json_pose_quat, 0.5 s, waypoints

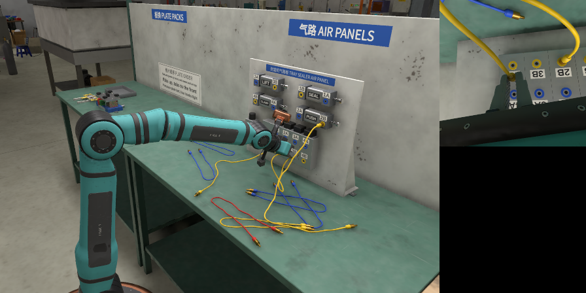R 839 171 999, 79 22 -58, -37 92 -14, 11. Base. Camera 214 -944 1597, 25 88 -41, 96 -28 0
{"arm": {"position": [0.839, 0.171, 0.999], "rotation": [0.459, -0.199, 0.865, 0.024], "gripper": 0.011}, "base": [0.000, 0.000, 0.000]}

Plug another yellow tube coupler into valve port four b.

{"arm": {"position": [0.853, 0.170, 0.966], "rotation": [0.465, -0.198, 0.863, 0.027], "gripper": 0.000}}
